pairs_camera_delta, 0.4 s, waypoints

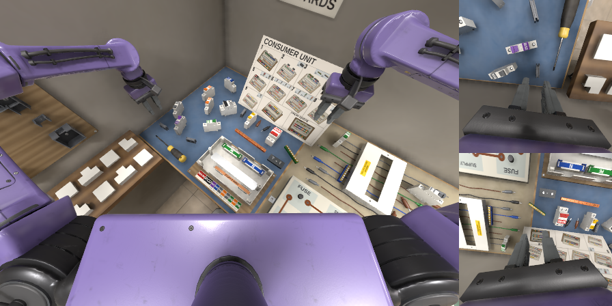R 289 -112 467, 0 44 90, -94 -32 16, 28. L -304 -182 623, 0 44 90, -68 66 -32, 28. Base. Head 0 64. Camera 616, 0 -44 -90

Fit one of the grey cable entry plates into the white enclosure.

R: position x=+3 y=+2 z=-2 rotation rx=+0.1 ry=-0.1 rz=+0.0 | L: position x=+3 y=+0 z=+0 rotation rx=+0.0 ry=-0.1 rz=+0.0 | base forward=+3 left=+0 turn_left=+1.0
